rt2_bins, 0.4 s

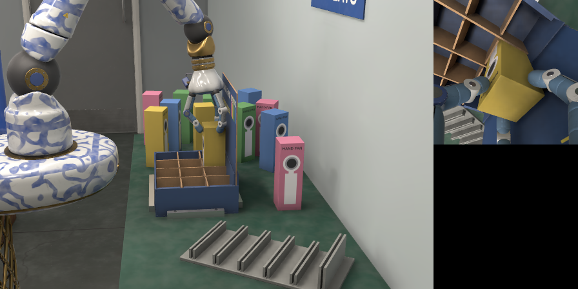R 472 118 170, 11 -13 -98, 99 -5 12, 55, tips 0 -30 145, 35 17 146, -34 16 147. Base. Camera 244 -1251 569, 17 94 -31, 98 -17 0

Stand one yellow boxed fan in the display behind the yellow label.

0 127 128 130 128 128 128 147 128 125 128 136 131 129 120 131 130 128 128 128
